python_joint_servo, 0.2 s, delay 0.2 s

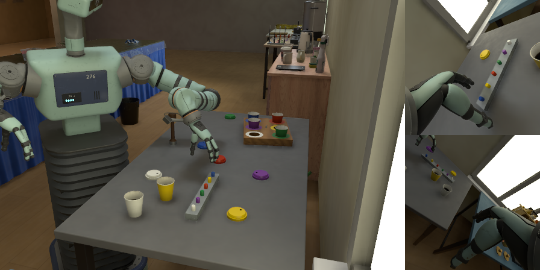R joints 56 73 -22 116 107 -91 43, 511 -237 214, 0 0 -100, 82 57 0, 81, tips 13 -10 103, 18 89 104, 3 90 105. L joints 40 62 -24 122 76 -119 111, 506 301 92, 0 1 -100, -91 -42 0, 76, tips 13 5 105, 20 -83 106, 5 -83 105. Torso joints 187. Base. Camera 1475 -204 575, -83 43 -35, 46 89 0
right.servo_j([0.978, 1.266, -0.386, 2.022, 1.870, -1.589, 0.755])
right.gripper.move(0.081)
right.move_thumb(0.013, -0.010, 0.103)
right.move_index(0.018, 0.089, 0.104)
right.move_middle(0.003, 0.090, 0.105)
left.servo_j([0.693, 1.074, -0.426, 2.138, 1.320, -2.075, 1.938])
left.gripper.move(0.076)
left.move_thumb(0.013, 0.005, 0.105)
left.move_index(0.020, -0.083, 0.106)
left.move_middle(0.005, -0.083, 0.105)
torso.move(0.187)
base.move(0.000, 0.000, 0.000)

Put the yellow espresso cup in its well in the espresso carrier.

right.servo_j([0.976, 1.267, -0.385, 2.023, 1.869, -1.588, 0.754])
left.servo_j([0.941, 0.816, -0.628, 2.003, 1.342, -2.291, 2.143])
left.move_thumb(0.013, 0.006, 0.105)
left.move_middle(0.005, -0.084, 0.105)
